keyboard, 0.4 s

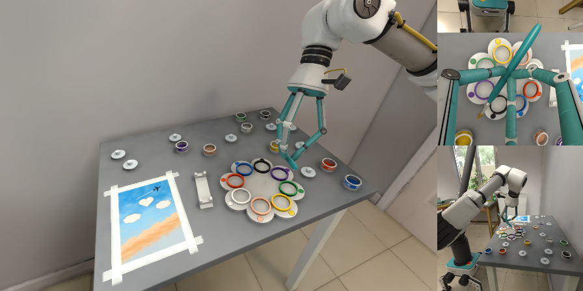R 162 320 371, -21 87 -44, -97 -13 21, 6, tips 0 -13 199, 4 6 197, -5 6 196. Base. Camera 441, 1 62 79, 100 -1 0

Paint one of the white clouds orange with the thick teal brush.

> d75 r15 w8 k9 e8 j5 x6
